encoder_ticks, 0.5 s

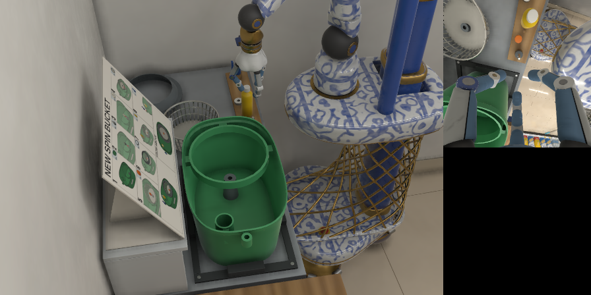R joints -32 -3 -16 129 -1 54 -148, 353 82 218, 0 0 -100, -96 27 0, 43, tips 0 -29 146, 25 15 146, -25 15 146. Torso joints 529. Base. Camera 592 1432 1386, -7 -69 -72, -99 14 -4
1689,2012,1870,3511,2038,2664,363,43,0,-29,146,25,15,146,-25,15,146,529,0,0,2048

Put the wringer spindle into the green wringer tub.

1706,2111,1871,3589,2078,2488,119,43,0,-29,146,26,15,146,-26,15,146,529,0,0,2048
